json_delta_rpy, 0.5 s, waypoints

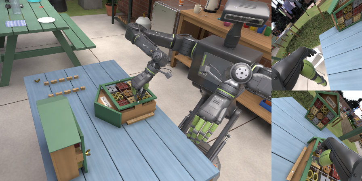R 438 -196 146, -2 -2 -100, 97 -25 -1, 2, tips 15 35 124, 16 60 125, 6 43 67, -10 41 60, -22 40 54. L 501 162 267, 0 0 -100, -100 0 0, 96, tips 15 12 123, 21 -106 124, 4 -106 125, -13 -107 122, -28 -104 102. Base. Camera 1025 323 771, -59 -55 -60, -72 69 8

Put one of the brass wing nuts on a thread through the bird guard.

{"right": {"position": {"x": -0.3, "y": 0.1, "z": -10.9}, "grip": 0.00, "thumb": {"thumb_x": -0.2, "thumb_y": 5.3, "thumb_z": -1.8}, "index": {"index_x": 0.6, "index_y": -4.8, "index_z": -1.4}, "middle": {"middle_x": 0.4, "middle_y": 0.1, "middle_z": -0.5}, "ring": {"ring_x": -0.1, "ring_y": 0.8, "ring_z": -0.7}, "little": {"little_x": 0.7, "little_y": 0.3, "little_z": -0.8}}, "left": {"position": {"x": -0.1, "y": 0.1, "z": 0.0}}, "base": {"forward": -0.1, "left": -0.2, "turn_left": 0.0}}
